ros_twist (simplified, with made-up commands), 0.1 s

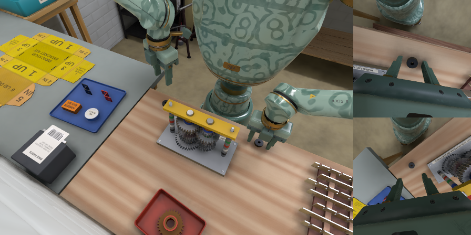R 307 -179 151, 0 1 -100, 37 93 1, 51. L 305 181 16, 0 0 -100, -1 100 0, 51. Base. Camera 726 119 625, -50 -30 -81, -49 87 -2

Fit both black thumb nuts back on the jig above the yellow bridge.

right_twist: {linear: {x: 0.003, y: 0.004, z: -0.191}, angular: {x: 0.01, y: 0.01, z: 0.29}}
right_gripper: {position: 0.051}
left_twist: {linear: {x: 0.000, y: 0.000, z: 0.000}, angular: {x: 0.00, y: 0.00, z: 0.00}}
left_gripper: {position: 0.051}
cmd_vel: {linear: {x: 0.000, y: 0.000}, angular: {z: 0.00}}
